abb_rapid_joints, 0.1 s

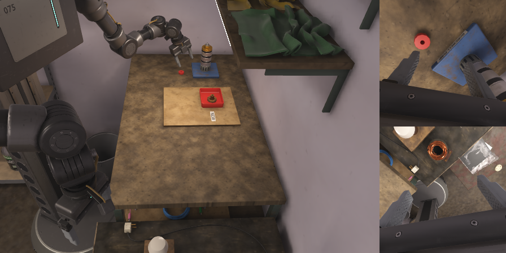R joints 102 41 -116 97 -71 7 145, 538 -333 285, 0 0 -100, 0 -100 0, 110. L joints 3 26 73 76 -63 -76 -41, 283 743 85, 22 25 -94, 48 81 33, 76. Torso joints 945. Base. Camera 880 -578 929, -28 68 -68, 91 42 4
T_ROB_R: MoveAbsJ [102.0,40.5,-115.9,96.5,-71.1,7.0,145.0], vmax, fine, tool0;
T_ROB_R: g_MoveTo 110.0;
T_ROB_L: MoveAbsJ [3.3,25.7,73.0,76.1,-63.2,-76.2,-40.8], vmax, fine, tool0;
T_ROB_L: g_MoveTo 75.5;
Set_torso [944.9];
Set_base [0.0,0.0,0.0];

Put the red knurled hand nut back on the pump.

T_ROB_L: MoveAbsJ [9.8,25.3,76.0,72.2,-55.2,-89.9,-28.9], vmax, fine, tool0;
